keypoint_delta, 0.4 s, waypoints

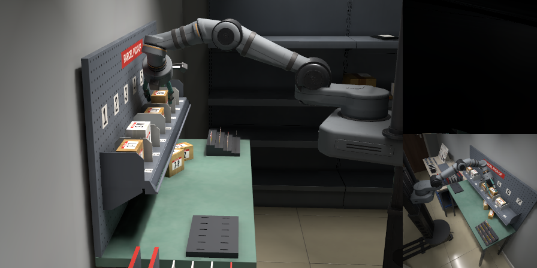R -153 421 1921, -2 68 73, -78 -46 42, 75. Camera 706, 0 29 96, 100 1 0

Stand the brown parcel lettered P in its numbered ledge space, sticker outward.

R503459460530523477470485517
